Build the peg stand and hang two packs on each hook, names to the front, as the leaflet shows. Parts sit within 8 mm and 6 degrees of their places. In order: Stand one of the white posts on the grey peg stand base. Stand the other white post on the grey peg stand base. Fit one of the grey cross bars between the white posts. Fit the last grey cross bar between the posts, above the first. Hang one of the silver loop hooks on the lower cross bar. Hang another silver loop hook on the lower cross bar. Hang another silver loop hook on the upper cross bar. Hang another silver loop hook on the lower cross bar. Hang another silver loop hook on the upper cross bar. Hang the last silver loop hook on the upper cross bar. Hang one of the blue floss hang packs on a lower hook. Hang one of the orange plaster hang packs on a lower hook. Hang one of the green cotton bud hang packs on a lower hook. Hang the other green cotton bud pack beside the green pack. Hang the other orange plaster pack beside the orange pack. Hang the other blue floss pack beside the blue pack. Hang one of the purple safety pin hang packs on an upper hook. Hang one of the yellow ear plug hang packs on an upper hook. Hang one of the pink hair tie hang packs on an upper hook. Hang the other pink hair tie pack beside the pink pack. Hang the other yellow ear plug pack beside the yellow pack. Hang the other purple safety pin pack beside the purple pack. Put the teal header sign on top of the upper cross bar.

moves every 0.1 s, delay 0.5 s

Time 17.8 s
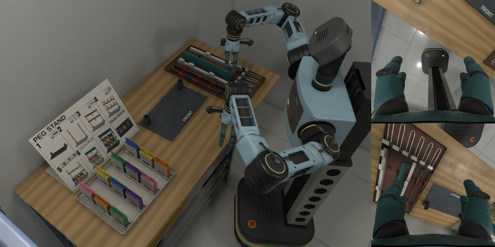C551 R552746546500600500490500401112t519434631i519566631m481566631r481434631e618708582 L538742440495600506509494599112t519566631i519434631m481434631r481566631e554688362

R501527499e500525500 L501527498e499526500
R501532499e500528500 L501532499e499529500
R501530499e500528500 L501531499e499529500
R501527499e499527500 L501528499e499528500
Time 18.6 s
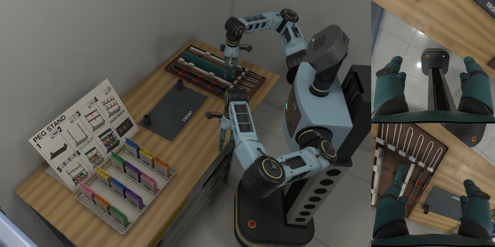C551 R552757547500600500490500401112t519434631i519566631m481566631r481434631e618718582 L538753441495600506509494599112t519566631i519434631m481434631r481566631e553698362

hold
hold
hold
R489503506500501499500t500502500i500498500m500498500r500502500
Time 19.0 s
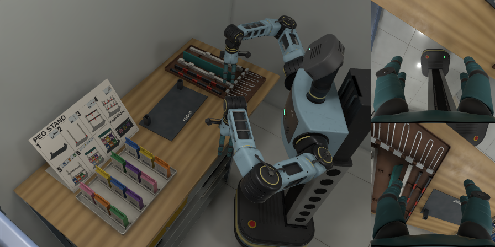C551 R552764547500600500490500401112t519434631i519566631m481566631r481434631e618724582 L538760441495600506509494599112t519566631i519434631m481434631r481566631e553704362

R477505513501501498500t500512500i500488500m500488500r500512500
R460508525501503496500
R450508534502504495500t500511500i500489500m500489500r500511500
R447506546503507494500t500511499i500490499m500490499r500510499
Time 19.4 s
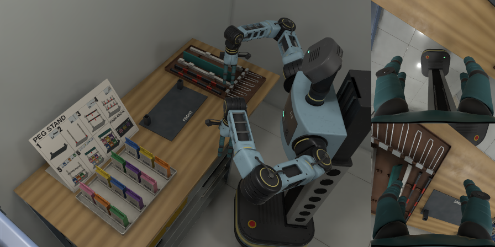C551 R552765547500600500490500401112t519434631i519566631m481566631r481434631e618727582 L539761441495600506509494599112t519566631i519434631m481434631r481566631e554707362

R451502556504509494500t500511500i500489500m500489500r500511500
R463498565504511494500t500511500i500489500m500489500r500511500
R476495572504513496500t500512500i500488500m500488500r500512500
R492494575504514498500t500512500i500489500m500489500r500511500e484506496
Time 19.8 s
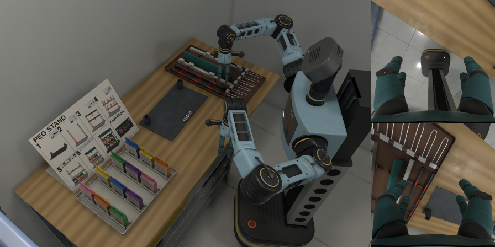C551 R541767553505600500487501401092t519446631i519554632m481554632r481446632e610720580 L538761441495600506509494599112t519566631i519434631m481434631r481566631e554707362

R505495577504515500500t500512500i500489500m500489500r500511500e496509500
R517501576504515502500t500512500i500488500m500488500r500512500
R525509574503515504500t500512500i500488500m500488500r500512500
R529520570502514507500t500508500i500488500m500488500r500512500
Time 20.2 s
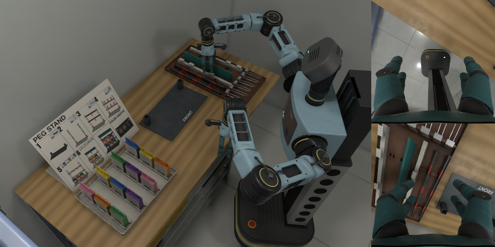C551 R528767574513599502476505403066t519460631i519542631m481542631r481458631e597714575 L538761441495600506509494599112t519566631i519434631m481434631r481566631e554707362

R531530565501514508500t500506500i500493500m500493500r500507500 L501500499
R529540559501512508500t500504500i500494500m500494500r500506500
R526546551501511508500t500504499i500495499m500495499r500505499
R520544539501508506500t500509497i500486496m500486496r500514496
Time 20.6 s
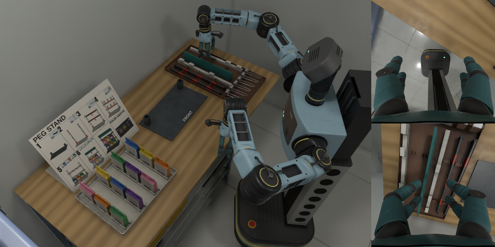C551 R530767599513599502460507409038t519475631i519529632m481529632r481471632e597717576 L538761441495600506509494599112t519566631i519434631m481434631r481566631e554707362

R515536528501506505500t500500499i500498500m500498500r500502500
R509522516t500498501
hold
hold
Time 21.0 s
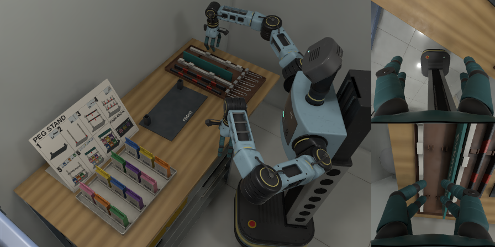C551 R539779619504600500447502415023t519481631i519521631m481521631r481479631e602723579 L539761441495600506509494599112t519566631i519434631m481434631r481566631e554707362

Rm500501500r500499500
hold
hold
hold
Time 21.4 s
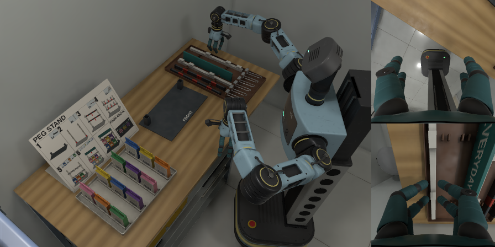C551 R542789626500600500443500418019t519482631i519517631m481517631r481483631e603727579 L538761441495600506509494599112t519566631i519434631m481434631r481566631e554707362

hold
R501498497
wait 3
R501510498499500500500
R501520497
